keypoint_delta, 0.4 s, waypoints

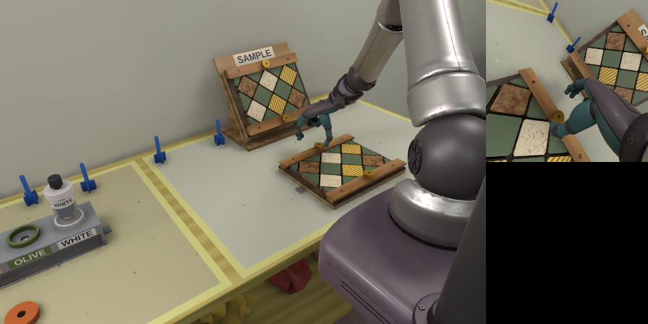R 194 545 982, -1 100 1, -87 -1 49, 70, tips 26 5 123, 24 90 125, 6 89 125, -10 40 66, -21 39 60. Base. Camera 610, -2 53 84, 100 4 0

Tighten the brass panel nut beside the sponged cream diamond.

R518511491505499497497499502t490499501i500500500m500500500r500501500l500500500 B500500501
